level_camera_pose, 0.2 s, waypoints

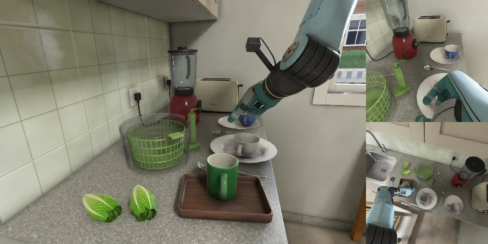R 135 180 561, -60 77 22, 34 0 94, 10, tips 15 29 124, 15 65 125, 6 44 74, -10 40 66, -22 39 59. Camera 370, -1 33 95, 100 3 0
R534545390440577522534500594010t500500500i500500500m500500500r500500500l500500500

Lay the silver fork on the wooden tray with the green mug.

R534561390440577522534500594009t500499500i499500500m500500499l501499500
